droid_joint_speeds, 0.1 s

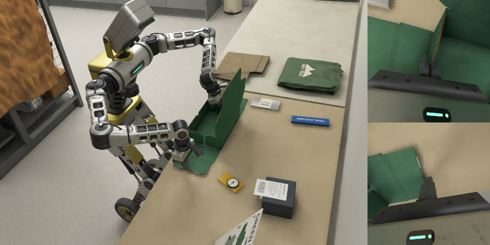R joints 91 52 -98 91 -90 83 -141, 484 -281 842, 1 0 -100, 0 -100 0, 0. L joints 91 39 -106 109 -121 68 -99, 494 143 818, 44 1 -90, 3 -100 1, 2. Torso joints 331. Base. Camera 1006 -1095 1889, -40 65 -64, 89 45 -10

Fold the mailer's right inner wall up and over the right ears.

[-0.01, -0.01, 0.00, 0.01, -0.01, -0.01, 0.01, 1.00, 0.00, 0.00, 0.00, 0.00, 0.00, 0.00, 0.00, 1.00, 0.000, 0.000, 0.000, 0.00]
